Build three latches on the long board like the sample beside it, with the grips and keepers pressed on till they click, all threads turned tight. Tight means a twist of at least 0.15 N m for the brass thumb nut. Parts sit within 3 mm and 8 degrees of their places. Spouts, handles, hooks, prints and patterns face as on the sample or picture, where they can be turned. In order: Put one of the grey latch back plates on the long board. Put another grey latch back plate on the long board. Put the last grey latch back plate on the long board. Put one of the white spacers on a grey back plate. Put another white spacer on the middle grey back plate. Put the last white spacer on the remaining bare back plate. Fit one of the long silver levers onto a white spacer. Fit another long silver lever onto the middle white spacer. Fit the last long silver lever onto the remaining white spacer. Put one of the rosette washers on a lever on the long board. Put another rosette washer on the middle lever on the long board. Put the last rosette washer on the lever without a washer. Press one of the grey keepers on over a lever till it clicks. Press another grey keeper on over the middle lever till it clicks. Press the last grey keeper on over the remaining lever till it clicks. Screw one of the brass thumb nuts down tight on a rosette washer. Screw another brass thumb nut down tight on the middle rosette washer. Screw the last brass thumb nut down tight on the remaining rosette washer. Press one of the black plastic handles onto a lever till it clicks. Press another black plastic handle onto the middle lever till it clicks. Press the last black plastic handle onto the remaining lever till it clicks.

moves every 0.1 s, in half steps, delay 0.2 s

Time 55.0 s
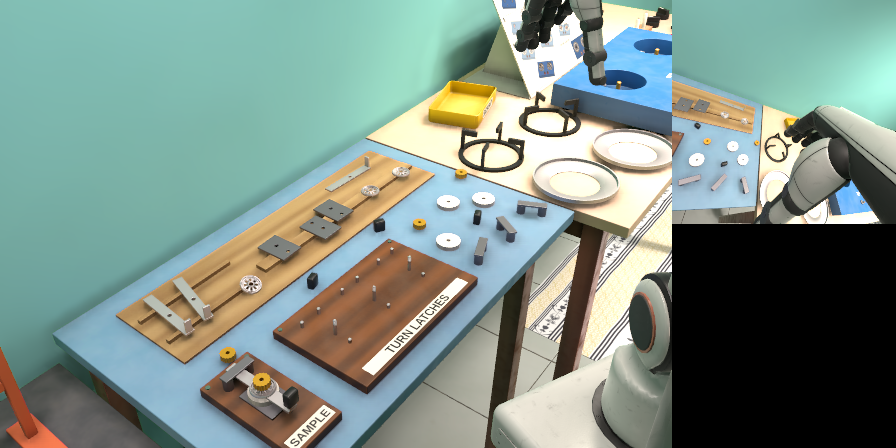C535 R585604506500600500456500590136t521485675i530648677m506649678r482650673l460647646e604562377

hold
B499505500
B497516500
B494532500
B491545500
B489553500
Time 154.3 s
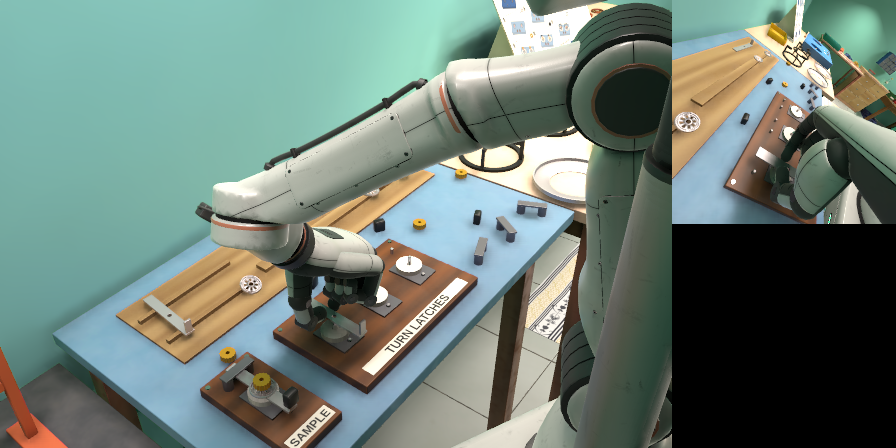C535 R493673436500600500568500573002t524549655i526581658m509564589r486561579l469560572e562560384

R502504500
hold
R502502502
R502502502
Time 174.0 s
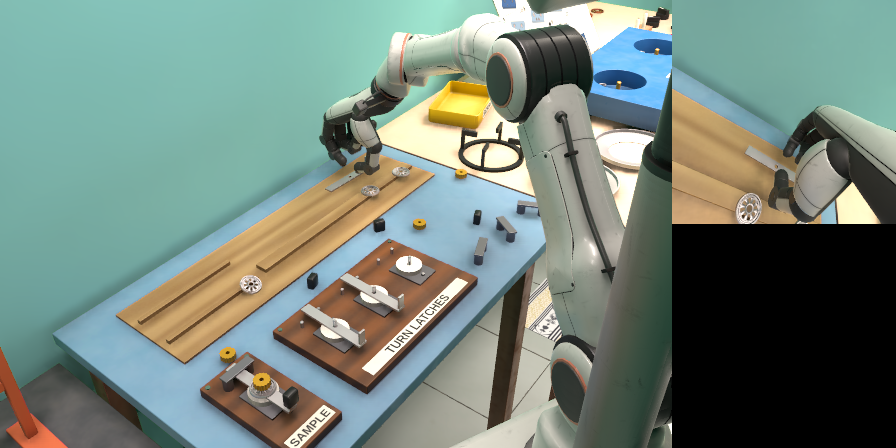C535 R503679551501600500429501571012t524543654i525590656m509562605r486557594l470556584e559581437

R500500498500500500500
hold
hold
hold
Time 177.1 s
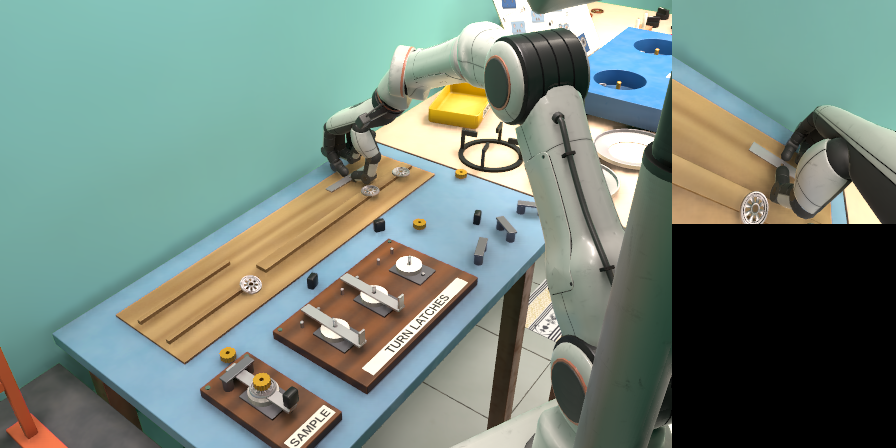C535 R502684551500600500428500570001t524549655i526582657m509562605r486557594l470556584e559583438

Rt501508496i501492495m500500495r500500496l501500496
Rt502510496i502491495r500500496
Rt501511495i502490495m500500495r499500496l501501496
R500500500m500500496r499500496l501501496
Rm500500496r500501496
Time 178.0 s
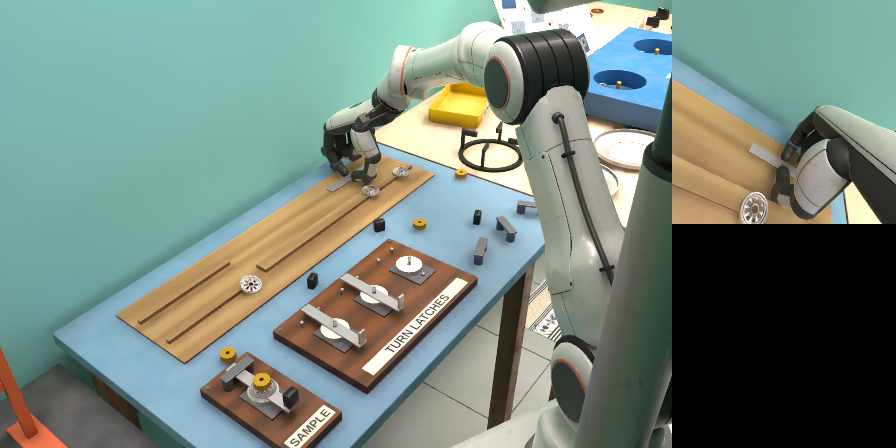C535 R502684551500600500428500570001t524549655i526581657m509562595r486558585l470557577e558583439

R501482496500504500500r499502498
R505458487500512500500
R508440474500522500500
R514440454500530500500m500501499r500502499l500501500
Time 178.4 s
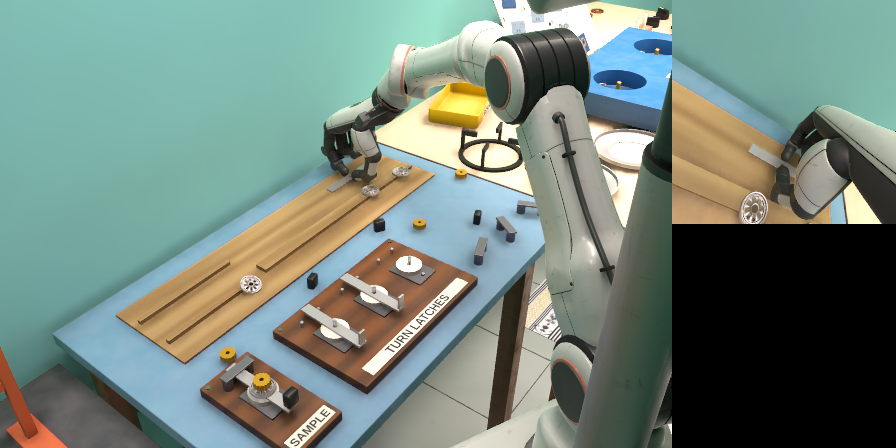C535 R503683550500600500429500570002t524549655i526581657m509563590r486559581l469559573e559582438

R519452436500536498500
R521466430500538498500
R521476428500538498500
R522484425499538496500
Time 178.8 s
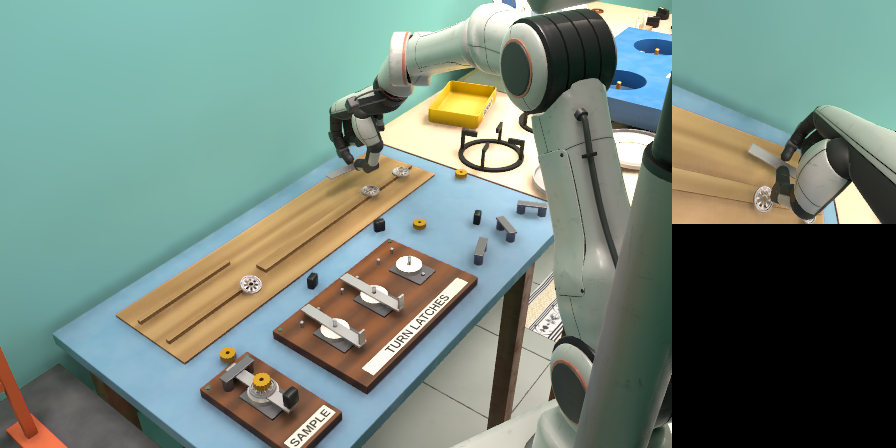C535 R505672541499600500445499584002t524549655i526581657m509564589r486561580l469560572e561572424

R521490428499538496500
R523494427497538497500
R522496425497538497500
R522496425499540496500
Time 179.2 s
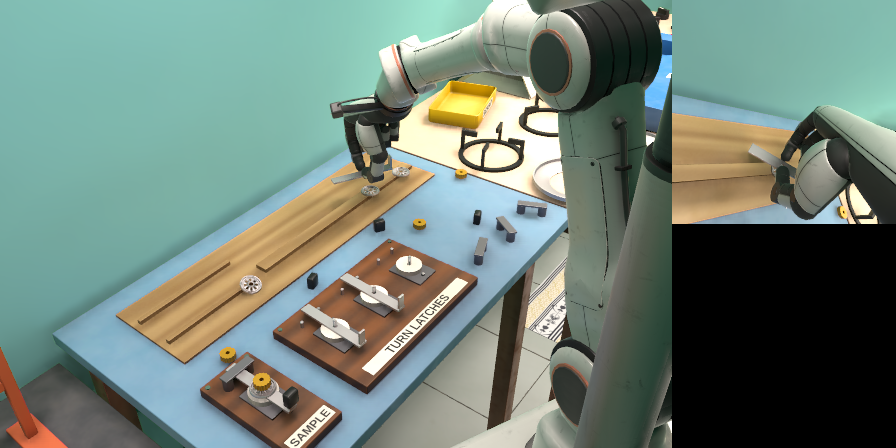C535 R509668526499600501471499596002t524549655i526581657m509564589r486561580l469560572e563564408

R522498425500540498500
R524498425500538498500
R524498425497538497500
R523498427497538497500
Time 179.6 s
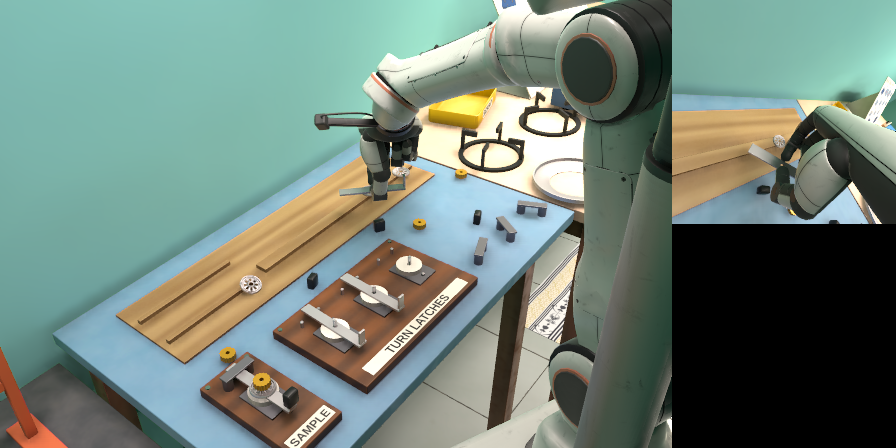C535 R514667510499600501500499600002t524549655i526581657m509564589r486561580l469560572e567560395

R523500427498540498500
R522502425498540498500
R522504425498538498500
R520506426495538497500
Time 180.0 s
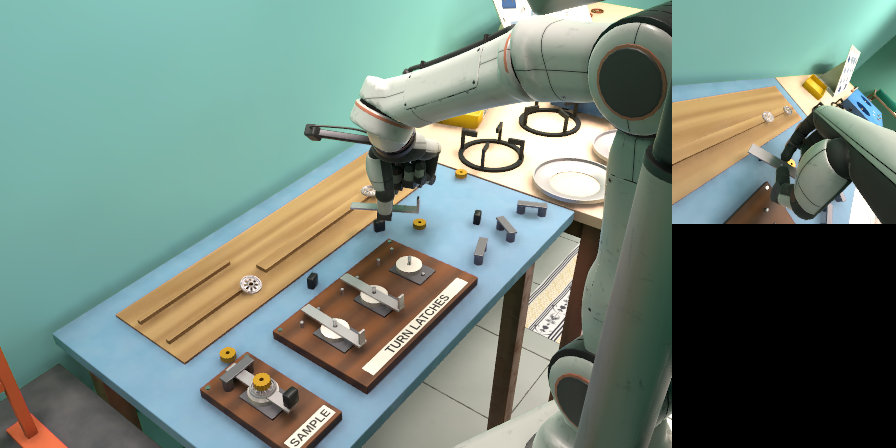C535 R519667495499600501528499596002t524549655i526581657m509564589r486561580l469560572e571559385

R520506426496538499500
R519510436496534499500
R517512447498528498500
R513516464495520497500
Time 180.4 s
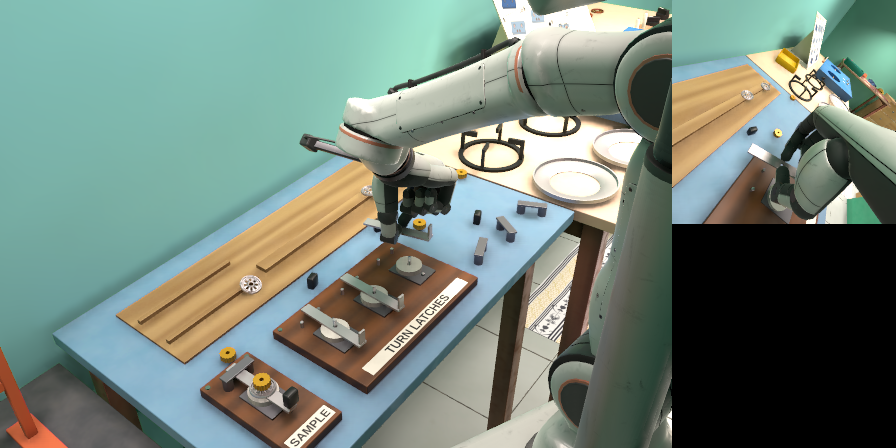C535 R523668479499600501554499584002t524549655i526581657m509564589r486561580l469560572e575559380

R507514478496512499500
R502510491498506498500
hold
hold
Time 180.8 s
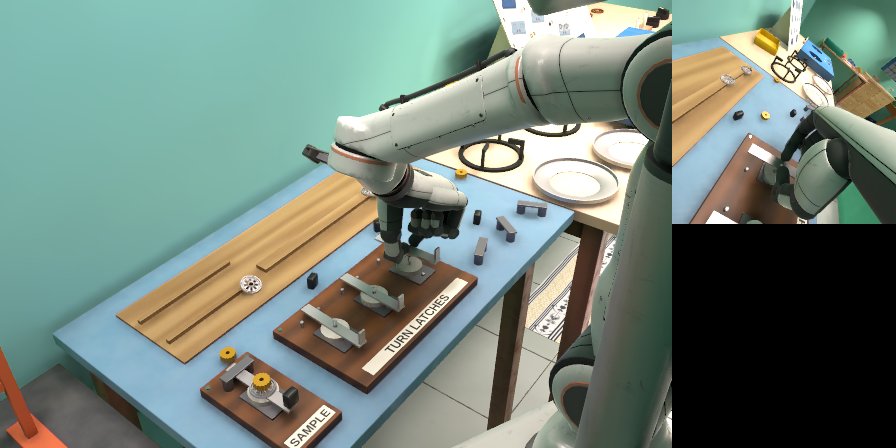C535 R526671471500600501567500574002t524549655i526581657m509564589r486561580l469560572e575559380

R502498500498500500500
hold
hold
R500500500500498500500
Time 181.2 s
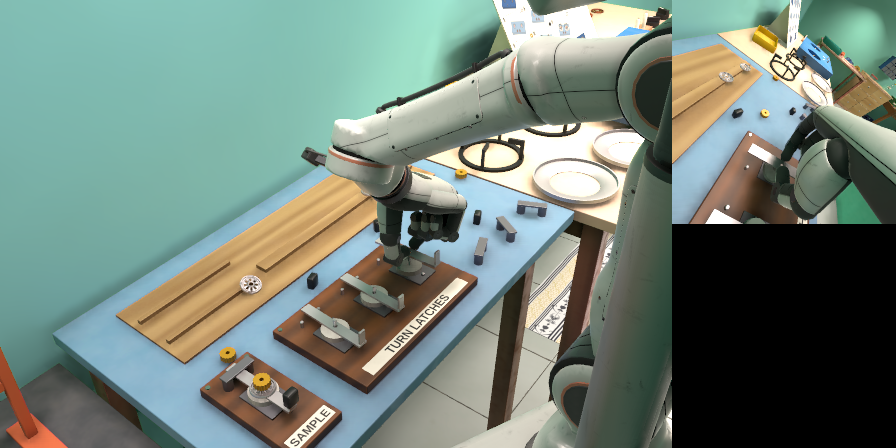C535 R526672470500600500568500574002t524549655i526581657m509564589r486561580l469560572e574559381

R500502502500496500500
R502504502
hold
R502502500
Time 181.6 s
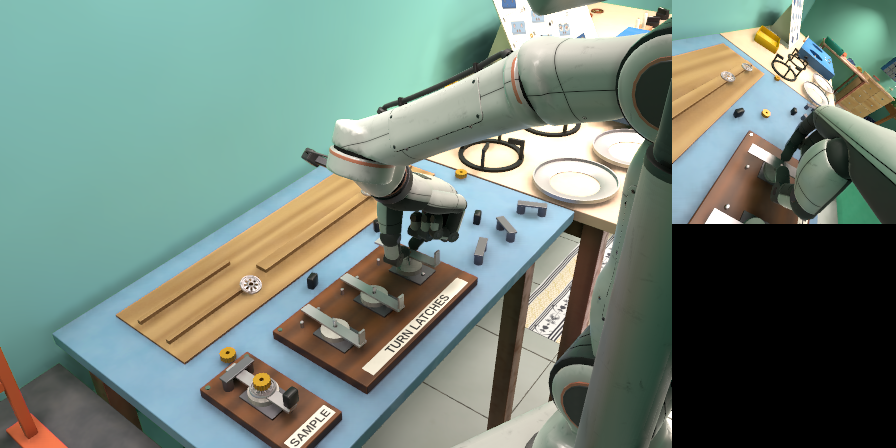C535 R526672470500600500566500575002t524549655i526581657m509564589r486561580l469560572e574559381

R502502500
R502504500
hold
R500502500
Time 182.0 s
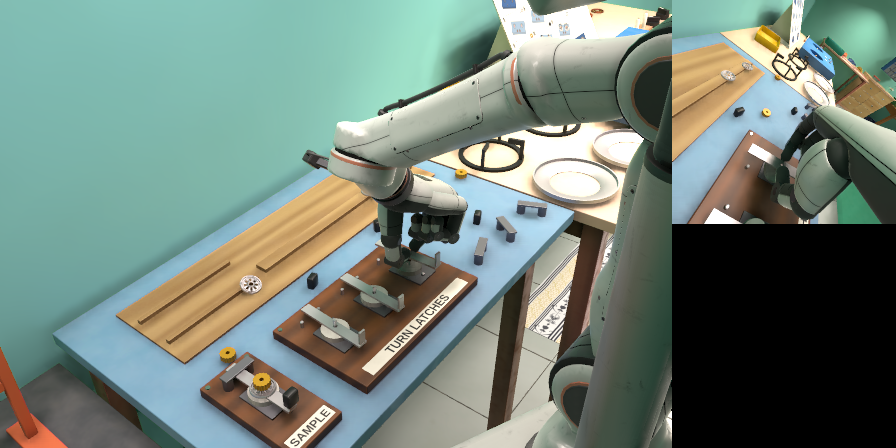C535 R526673470500600500566500575002t524549655i526581657m509564589r486561580l469560572e574559381

R500504500
R500506500
R502506500
R502506500
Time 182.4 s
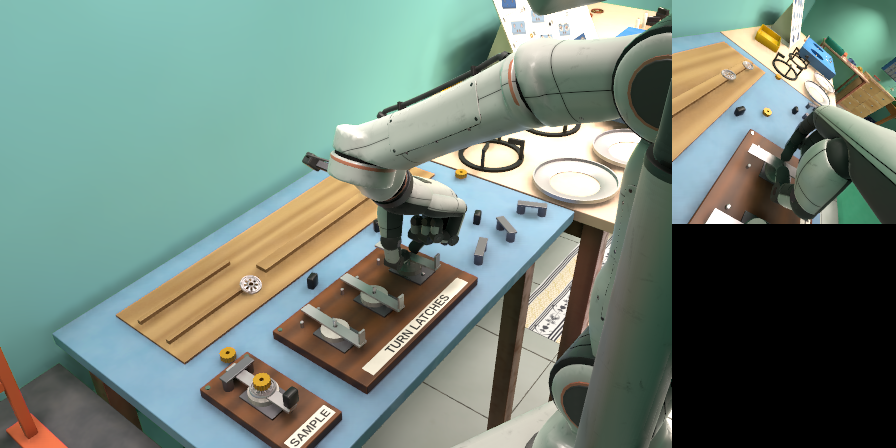C535 R526674470500600500566500575002t524549655i526581657m509564589r486561580l469560572e574559381

R502506500
R502506500
R502508500
R502508500
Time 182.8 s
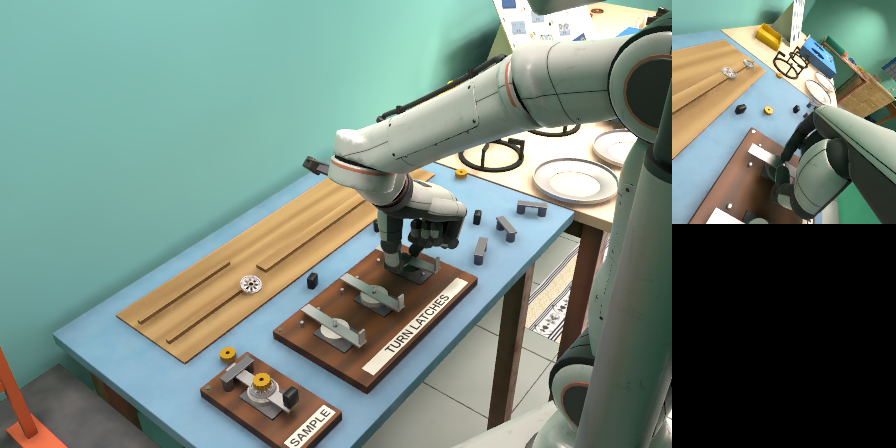C535 R526676470500600500566500575002t524549655i526581657m509564589r486561580l469560572e573559382

R500506500t503511495
R500502500
hold
hold
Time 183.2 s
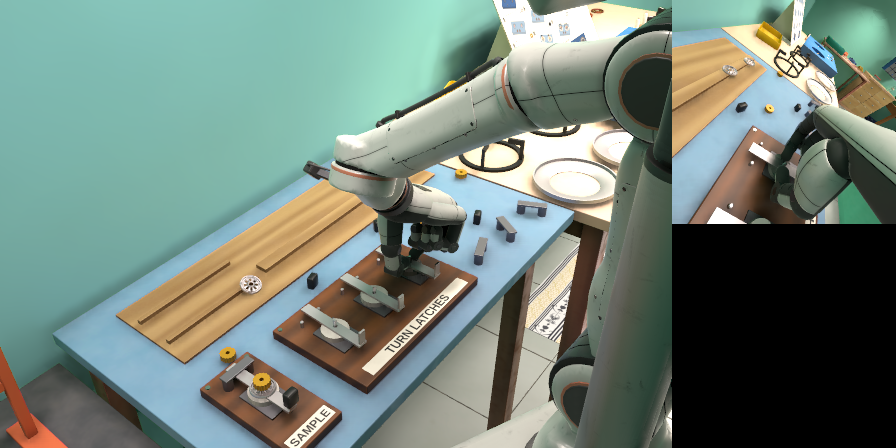C535 R526678470500600500566500575002t524549655i526581657m509564589r486561580l469560572e572559383

R502500500500494500500
R502498500500488500500t501508496i501492496
Rt500503499i500497499
Rt500499500i500501500
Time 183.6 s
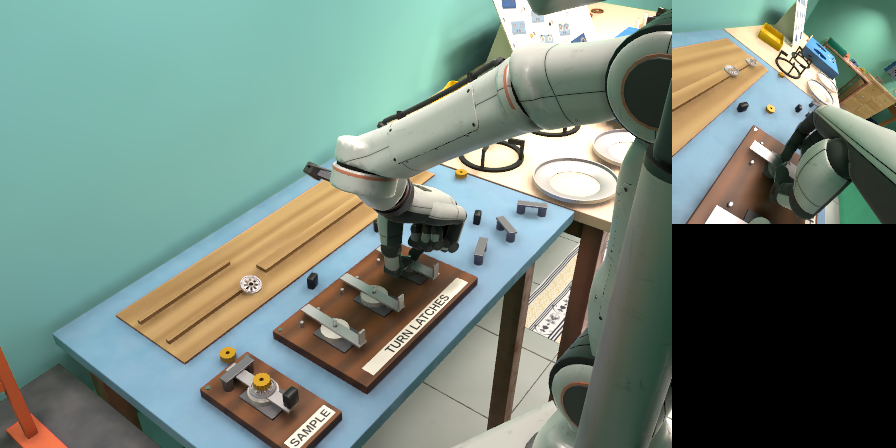C535 R526678470500600500564500577002t525549655i526581657m509564589r486561580l469560572e573559382

Ri500502500
Rt500497500i500503500
Rt499494500i499507500m500499505r500499502l500499502
R500498500500498500500i499507500m500498510r500500505l501497507
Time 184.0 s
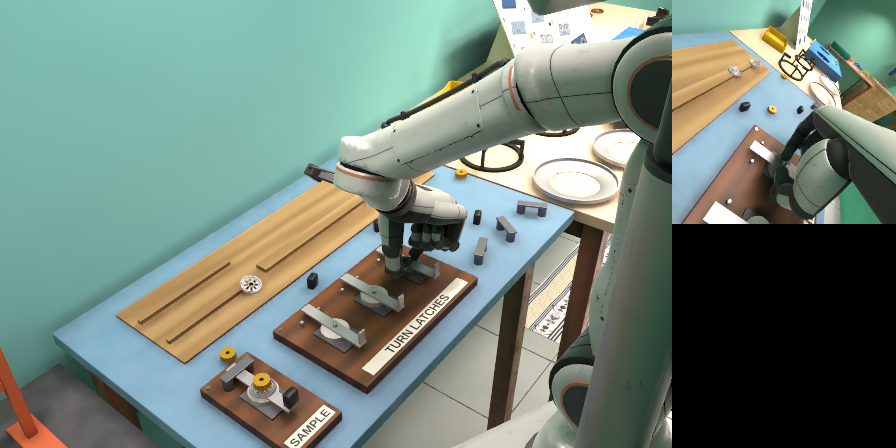C535 R526677470500600500562500578004t525548655i526583657m509564589r486561580l469560572e574559381

Rt500498500m500497511r500498505l501498504
R502500500m500500508r500495506l501498506
Rm500499504r500497506l501499506
R502498500500502500500m500500503r500498505l501499506
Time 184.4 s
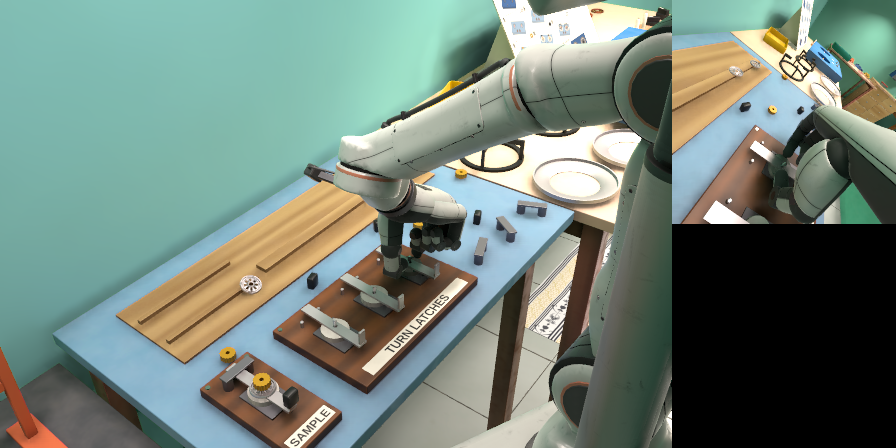C535 R526677470500600500562500579011t524543655i525590657m509561600r486559585l469557578e574559381

R500488500500508500500m500500503r500500503l500500503
R499478506500512500500t500498500i500502500r500500503l500500501
R494468530500508500500t499492500i499507500r500501502
R488464556500504500500t499491500i499508499r500501502
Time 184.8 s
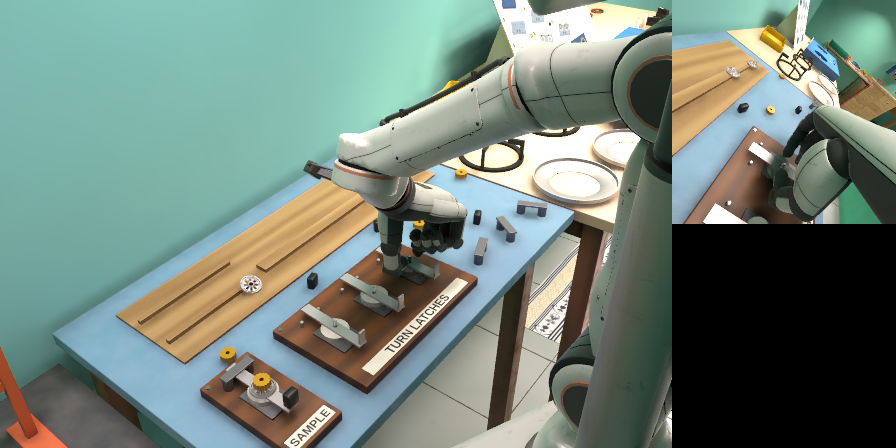C535 R526676470500600500565500576011t525543655i525590657m509561604r486556592l469556584e574559381

R483472578500504500500i499506499
R481482588
R480490595500502500500
R480494595502504502500
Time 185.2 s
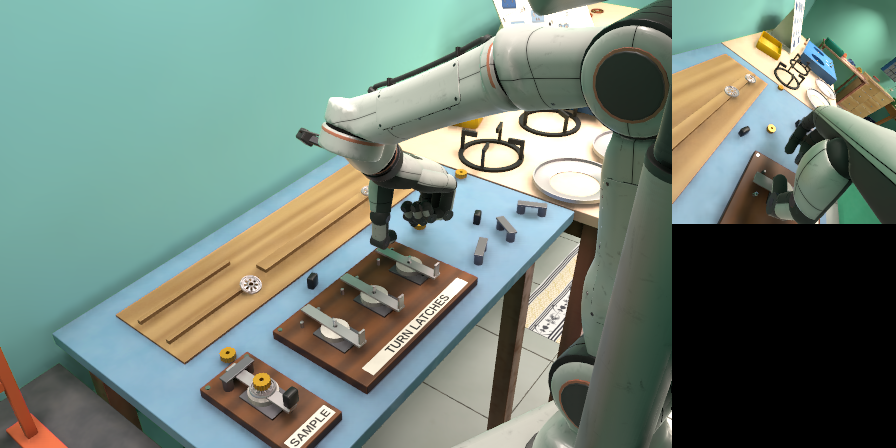C535 R523670483500600500568500574024t524535655i524599656m509561605r486557594l469556584e569559387

R478498595
R478500593502502502500
R480502593
R480506595502502502500
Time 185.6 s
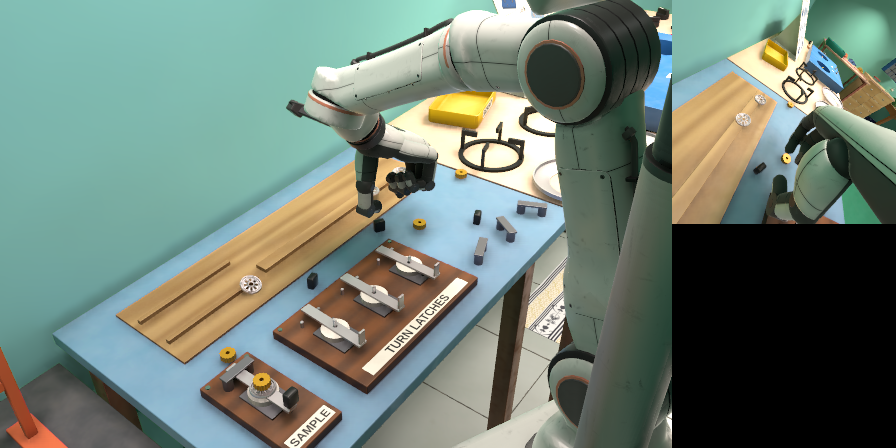C535 R518669504500600499569501572025t524534655i524599656m509561605r486557594l469556584e559563401

R480514593504504501500
R480522586
R485532569
R491536549
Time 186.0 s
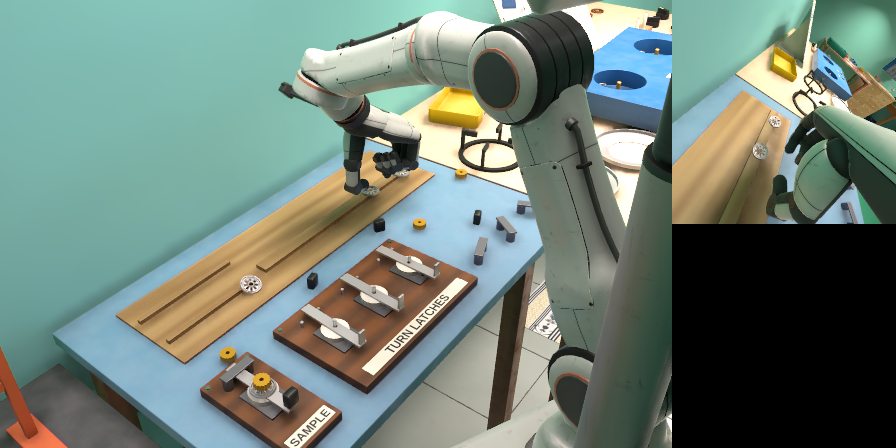C535 R513671525500600499571501571025t524534655i524599656m509561605r486557594l469556584e550570416

R494532528502502502500
R498522511
R500510500
hold
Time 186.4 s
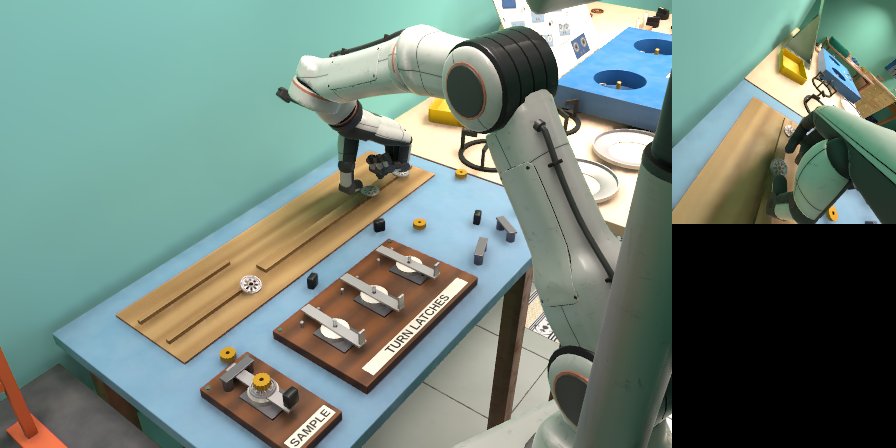C535 R511679534500600499572501570025t524534655i524599656m509561605r486557594l469556584e545578426

hold
hold
hold
R500502498502500500500
R500504498
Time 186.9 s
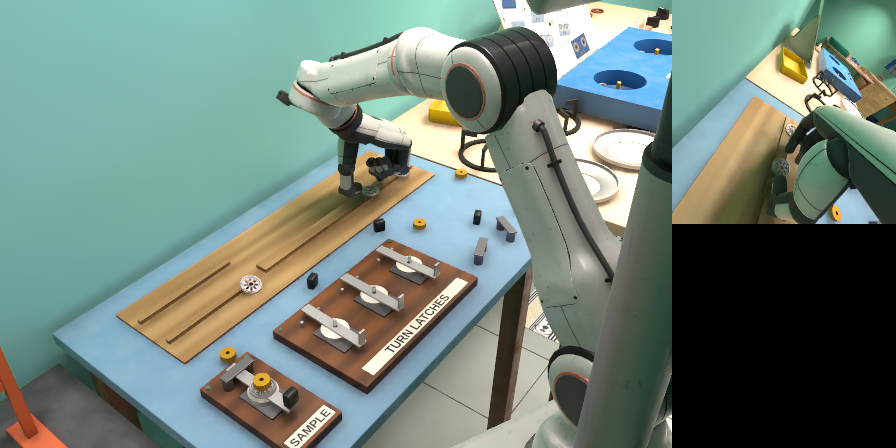C535 R511680534500600500571501570025t524534655i524599656m509561605r486557594l469556584e545578427

R502506498
R502506500
R502506500
R502504500
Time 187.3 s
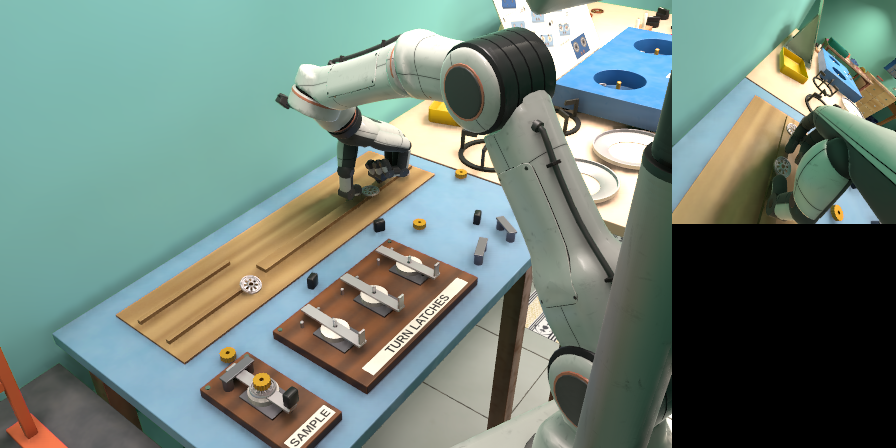C535 R511681534500600500571500570025t524534655i524599656m509561605r486557594l469556584e545578427

R502502498
R502502498
hold
hold
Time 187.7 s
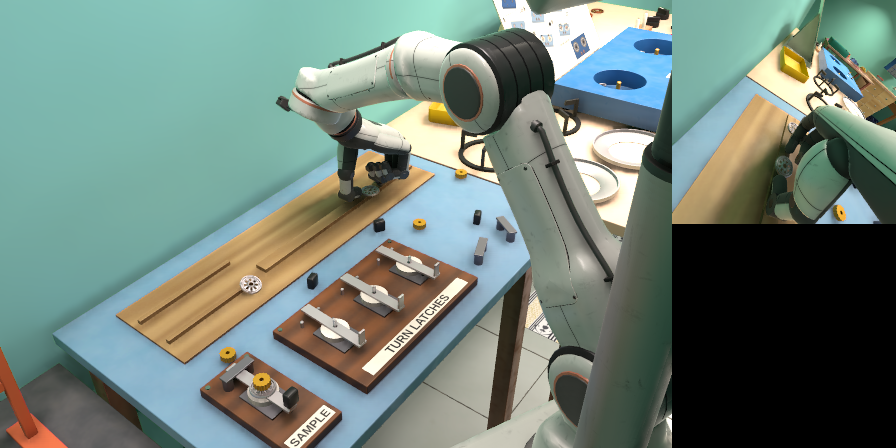C535 R511682534500600500571500570025t524534655i524599656m509561605r486557594l469556584e544579427

Rt500506500i500498501
Rt501509500i501496501
Rt501507500i501495501
Rt500502500i500495500
Ri500495500
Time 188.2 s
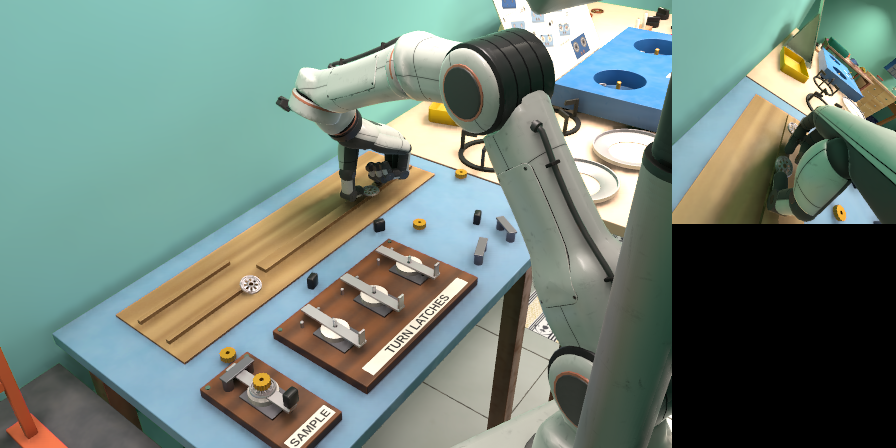C535 R511682534500600500571500570016t524541655i524596657m509561605r486557594l469556584e544579427

Rt500495500i500499500
Rt500499499i500499499m500500499r500500499
R502498500t501504498i501495498m500500496r500500496l501500497
Rt500506498i501493498m500500495r500500496l501501496
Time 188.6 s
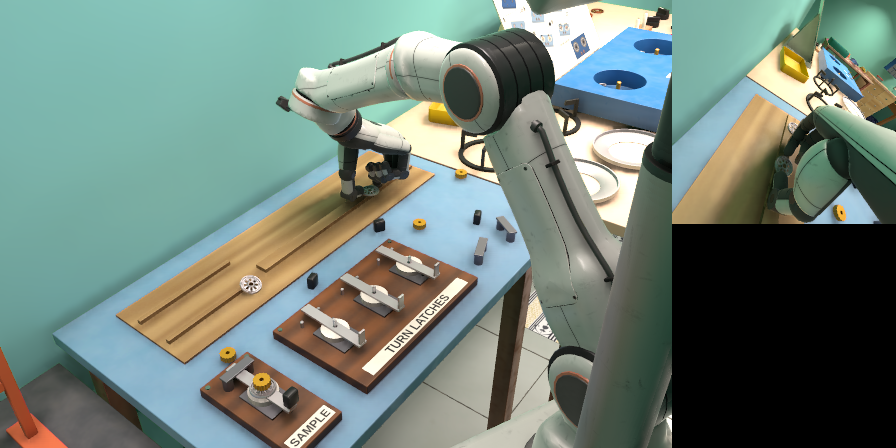C535 R511682534500600500571500570016t524539655i524593656m509561605r486557594l469556584e544579427

Rt500505498m500500495r500500496
Rt500506498m500500495r500500496l501501496
Ri501494498m500500496r500500496
Rm500500496r500501496l500501497
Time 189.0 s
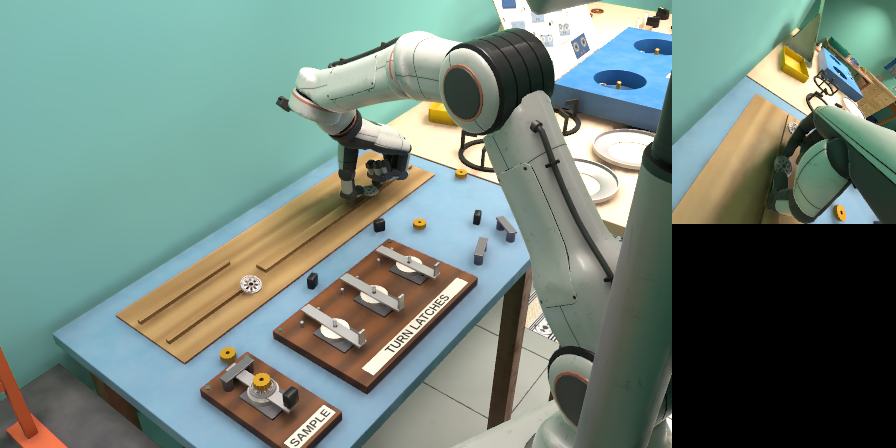C535 R511682534500600500571500570015t524540654i524591656m509561599r486557589l470557580e544579427

R502494498t500504499i501496499m500500496r500501496l500501497
R502488498t500503499i500497499m500501496r499501496l500501497
R500476492m500501498r499502498
R498456480m500501501r499502500l500500501
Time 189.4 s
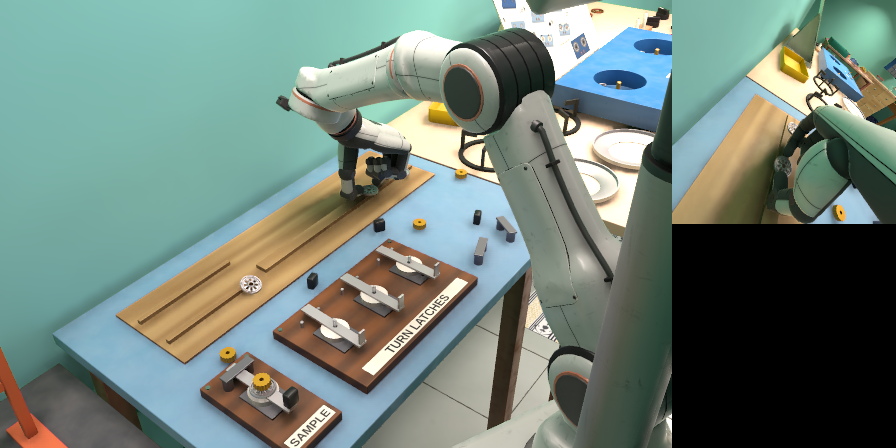C535 R511681534500600500571500570015t524540655i525591657m509562593r486558584l470558576e545579427

R495446458500498500500m500500502r500501501
R491450430
R486462411500498500500m500500501r500500501l501499501
R486474401500498500500l501500500
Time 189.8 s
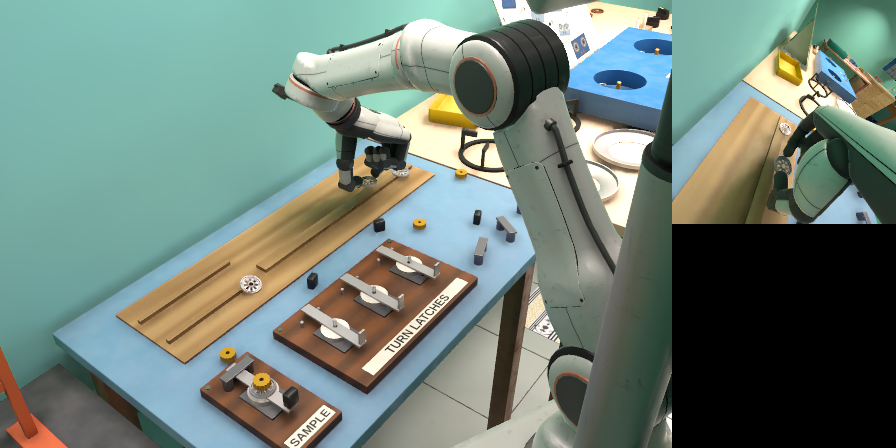C535 R510673528500600501571500570015t524540655i524591657m509563594r486559583l469558576e546575422

R486486399498498500500t500504498i501496498m500501499r500501499l501500499
R485492397498496498500t500505498i501495498m500501497r500501497l500501498
R485496397m500501496r500501497l500501497
R485498397t500506498i501494497r499501497
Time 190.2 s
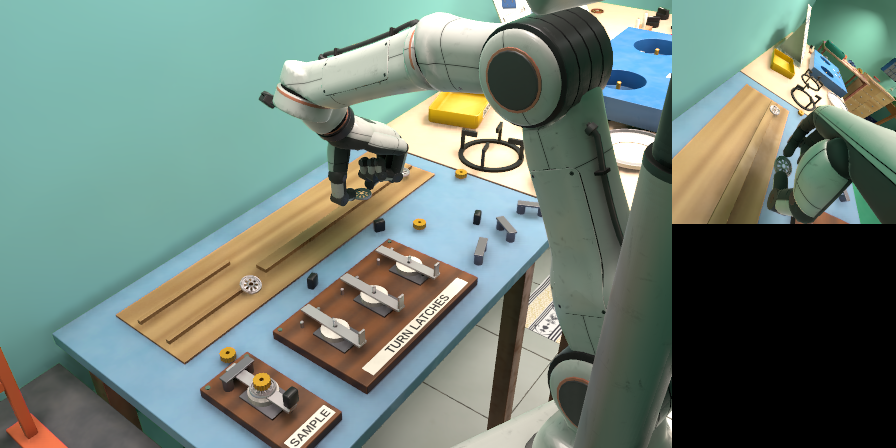C535 R506668506500600502570499572016t524540655i525591656m509563593r486560583l470558575e551567408

R485500397496498501500m500500498
R485500395496496501500t500507498
R485500397r500501499l500500499
R485500395
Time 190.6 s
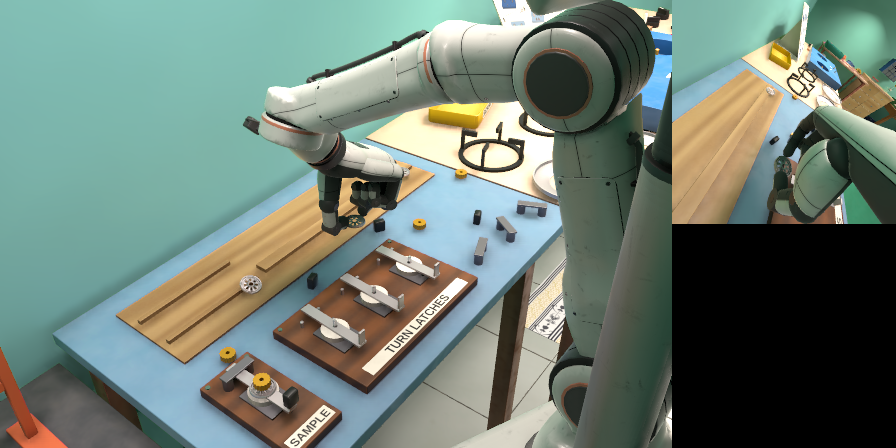C535 R503667484500600502568499573016t524540655i525591656m509564590r485561580l469559573e557562396

R486502399496498501500
R486502399496496501500
R486502399
R483506397496498499500
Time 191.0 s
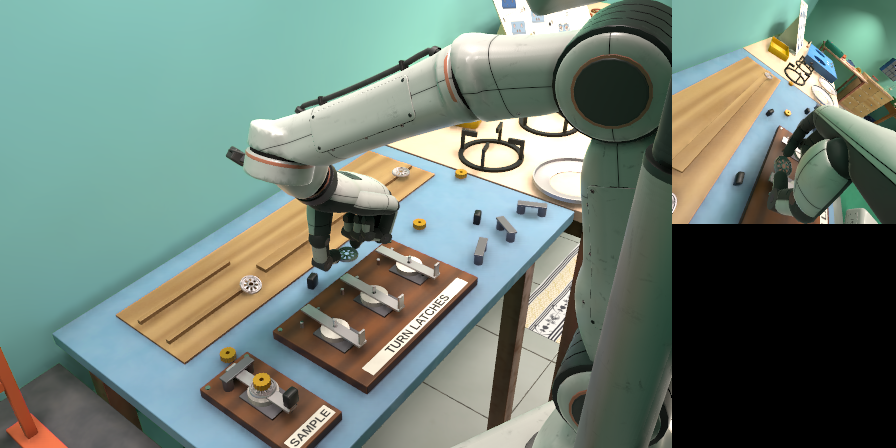C535 R500667462500600502567499574016t524540655i525591656m509564589r486561579l468559572e563560388

R485510405496498499500
R488512421496498501500
R493514440496498501500
R496516462
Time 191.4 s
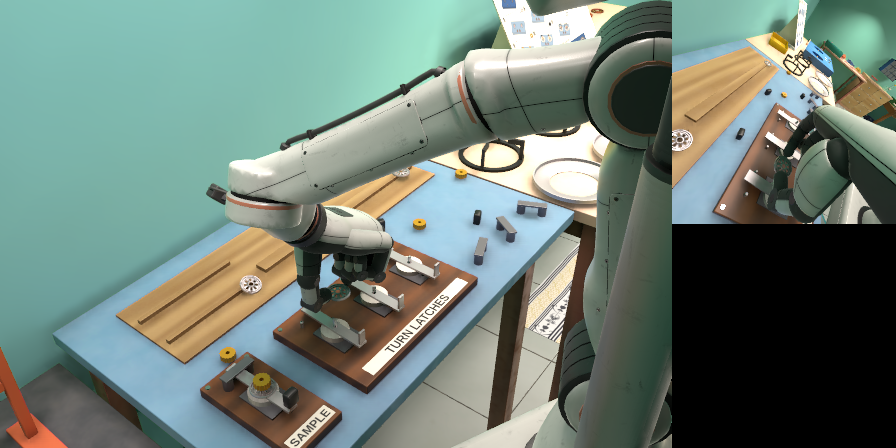C535 R496669441500600502566499575016t524540655i525591656m509564589r486561579l468559572e566559383

R498514482
Rt500506498i501494498
Rt500504499i500496499
Rt500503499i500497499m500500502r500499502l501499502
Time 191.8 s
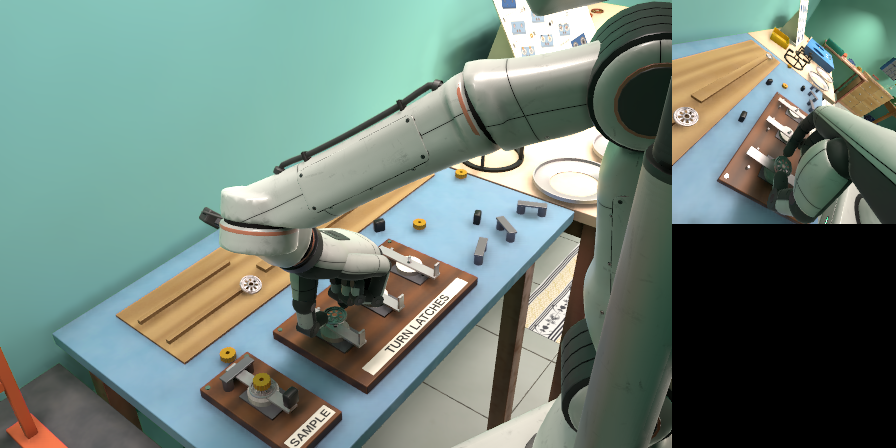C535 R495672434500600501565499576016t524540655i525591656m509564589r486561579l468559572e566559382

Rm500499504r500499503l501499503
Rm500499504r500499503
Rr500499502l501499502
R502500502
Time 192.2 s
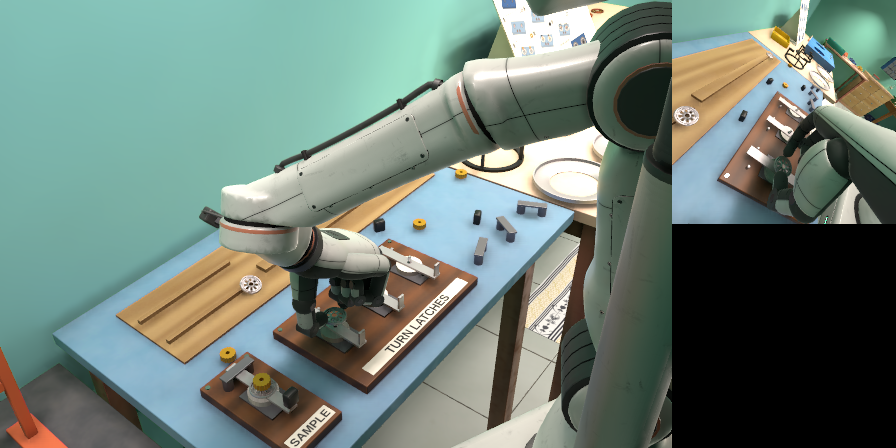C535 R495672434500600500565500576016t524540655i524591657m509563592r486560582l469558574e566559382

hold
R502500502
hold
Rm500500501r500500501l501500501
hold
R502502500
R502504500
hold
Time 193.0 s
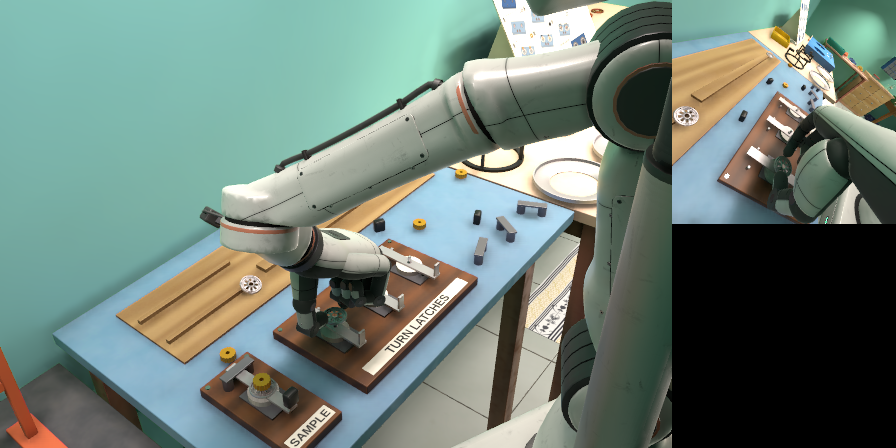C535 R495672434500600500565500576015t524540655i524591657m509563594r486559584l470557576e566559383

hold
R502502502
R502504502
R502504500
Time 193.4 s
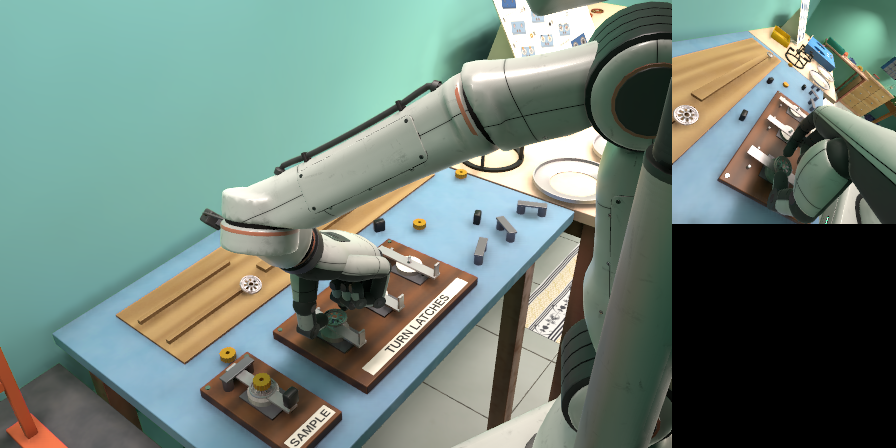C535 R495673434500600500565500576016t524540655i524591657m509563594r486559585l470557577e566559383

R502502500
R502504500
R502504502
R502504502
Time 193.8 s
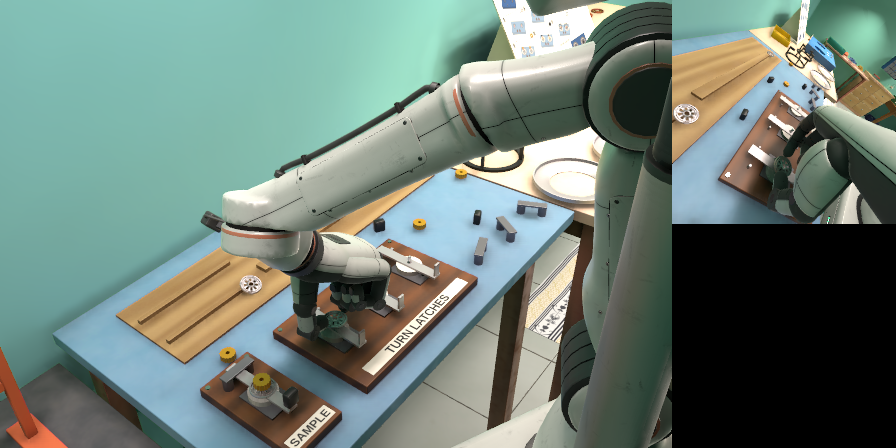C535 R495674434500600500565500576016t524540655i524591657m509563594r486559585l470557577e565559383

R502506502
R502508500
R500508500
R500508500
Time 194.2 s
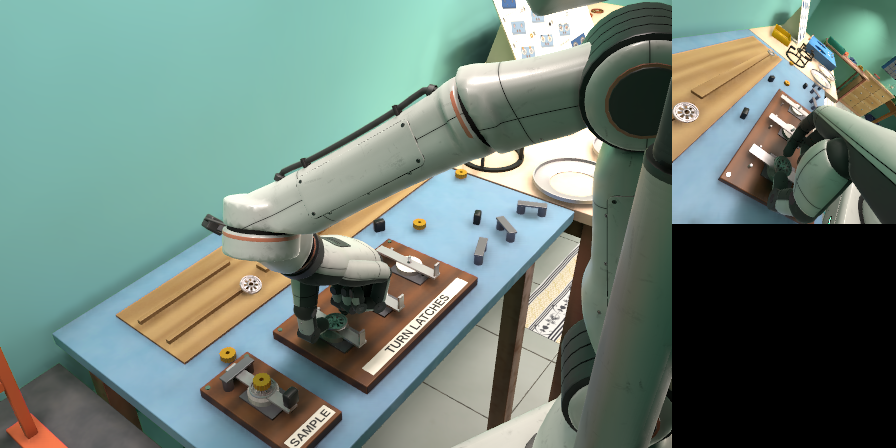C535 R495675434500600500565500576016t524540655i524591657m509563594r486559585l470557577e565559383

R502506500
R504504501
hold
R502498500i501496498
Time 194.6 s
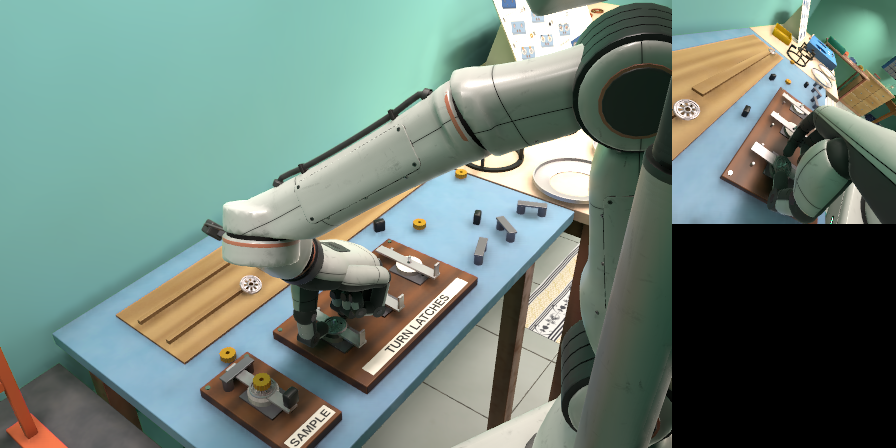C535 R495677434500600500565500576015t524540655i524591656m509563594r486559585l470557577e563560383

Rt500504499m500500499r500500499l500501499
Rr500500498
Rm500500498l500501498
hold
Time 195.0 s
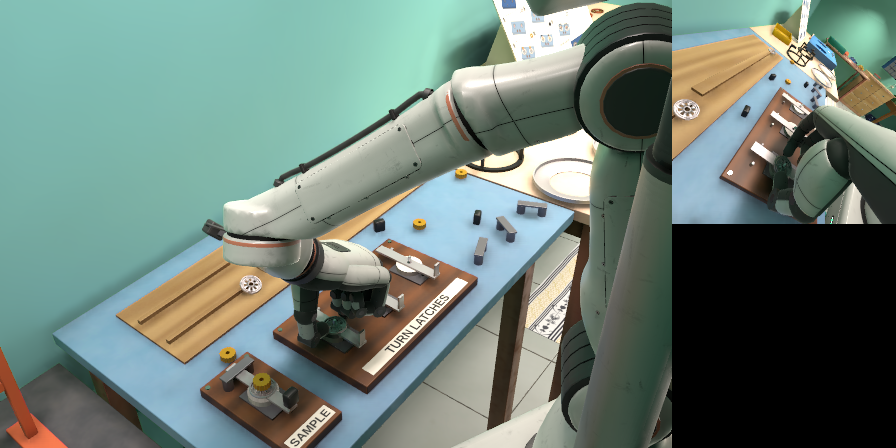C535 R495677434500600500565500576015t524540655i525591656m509563594r486559584l469558576e564560383

hold
Rr500501499
R502498502t500502500i500498500
Rt500499500i500501500r500500501
R502496502r500499501
R500488502t500498500i500502500
R495480505502500502500t500498500i500503500m500499505r500499503l501498503
R474478522506500507500t500494500i499507500m500499508l501497504
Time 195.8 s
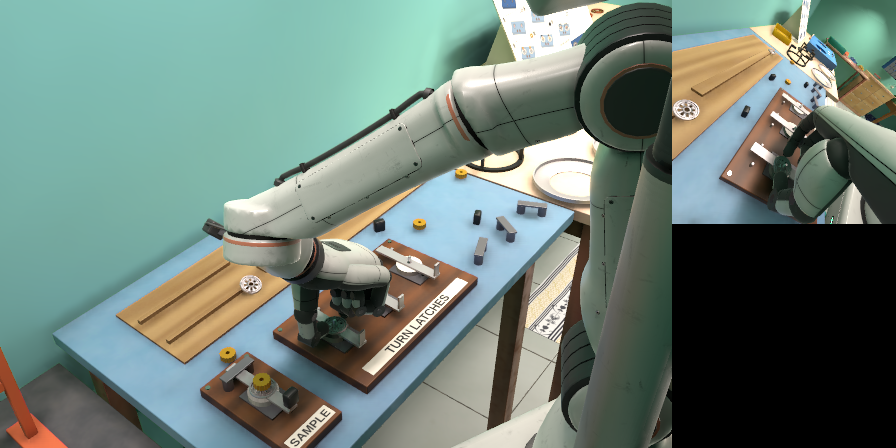C535 R495677434500600500565500576016t524539655i525591656m509563592r486560583l469558574e564559383

R452478542508500510500t500495500m500500509r500499503l501497505
R439484557511500512500i499504500m500500507r500500503l501498504
R434492562513500513500r500500503l501500502
R430498565514500515500m500500502r499500503l501500502
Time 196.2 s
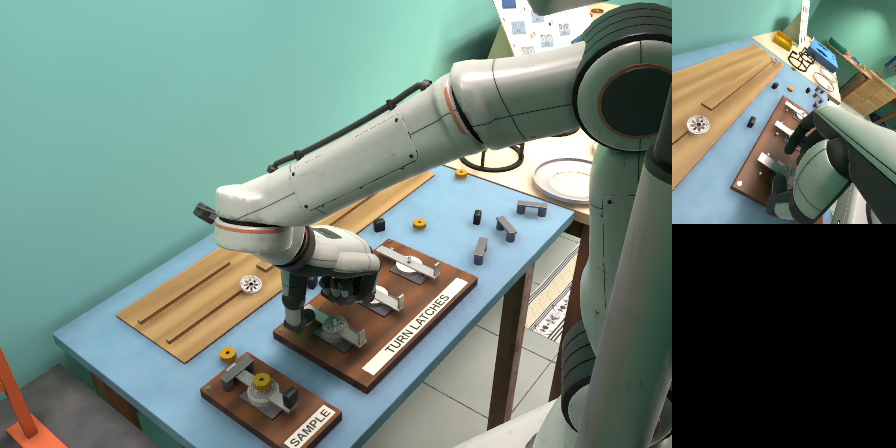C535 R489672439496600504565500576024t524534655i524598656m509562600r486558586l470555579e562560384

R428500563514500517500m500500501r499500503l500500502
R430506563514500517500r500500503l500500502
R435512560514502515500r500500503l500501502
R446524551511502514500r500499502
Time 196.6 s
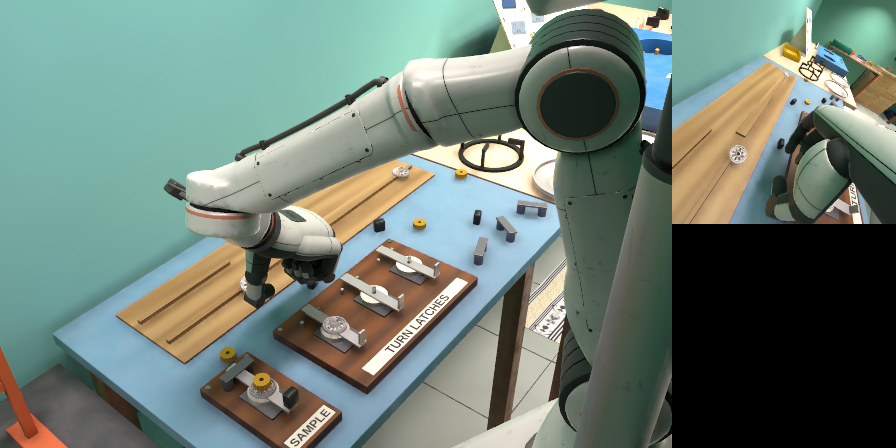C535 R473671453486598512565500576026t524533655i524599656m509562605r486558590l470554582e552562388

R459530538511500512500m500500501r500499502l500501501
R476528522
R492520508505498505500
R502510502
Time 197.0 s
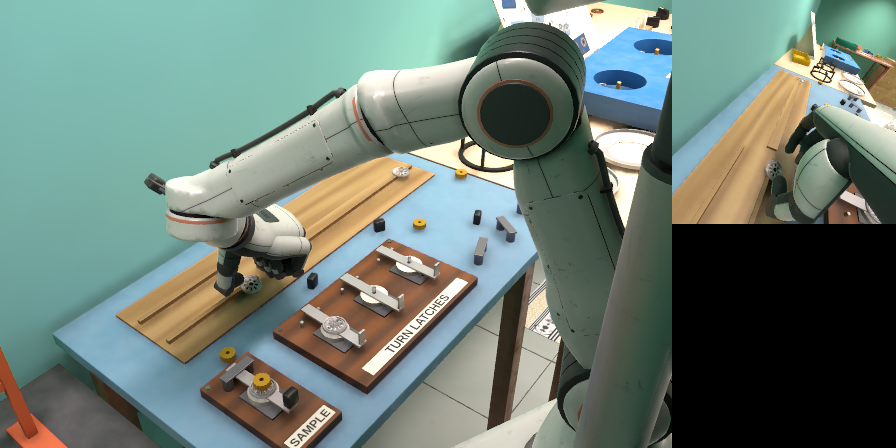C535 R461676465478595520566500575026t524533655i524599656m509562605r486557593l469555584e542566393

R504504499500500502500
hold
hold
R502500498
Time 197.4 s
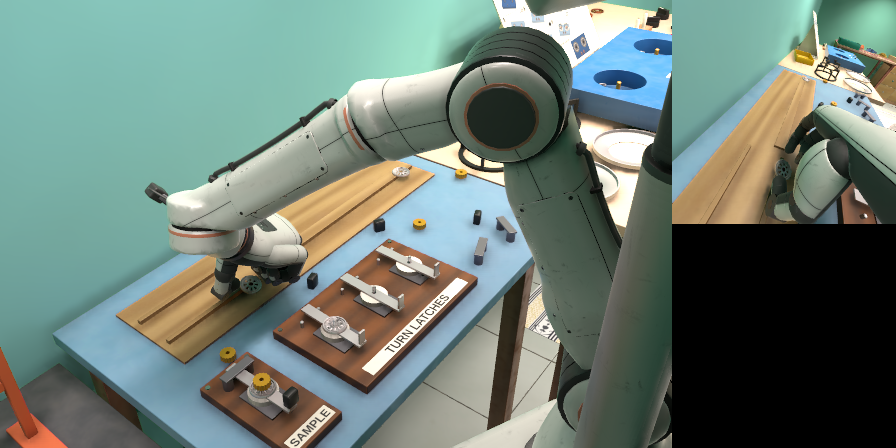C535 R459679466476595522566500575026t524533655i524599656m509562606r486557594l469556584e540567393

R501504496
R501508496500502502500
R503508497
R504506499
